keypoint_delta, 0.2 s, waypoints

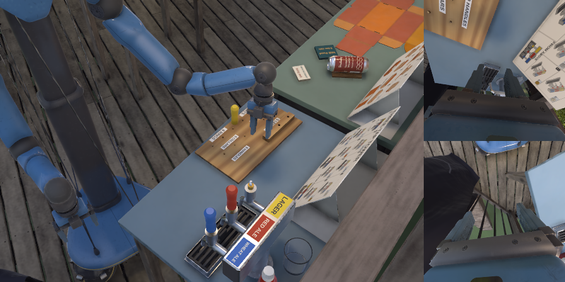R -468 1191 663, 0 100 0, 84 0 54, 94. L 134 1101 985, -3 96 -29, 89 -11 -45, 45. Base. Camera 1341, -3 76 65, 100 4 0

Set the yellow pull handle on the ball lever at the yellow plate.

R500501500 L469540595519499512505491460 B500500500
